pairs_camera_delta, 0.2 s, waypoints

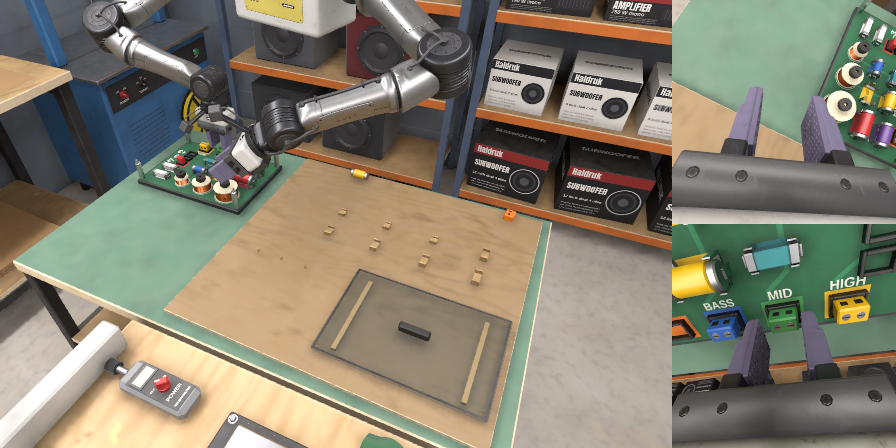R -322 -229 1308, 1 75 66, -91 -27 32, 32. L -236 -118 974, -78 40 48, 12 -65 75, 38. Base. Camera 744, 0 -75 -66

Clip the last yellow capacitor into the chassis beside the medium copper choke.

R: position x=+0 y=-28 z=-26 rotation rx=+0.0 ry=+0.0 rz=+0.1 | L: position x=+0 y=+0 z=+0 | base forward=+0 left=+0 turn_left=+0.0
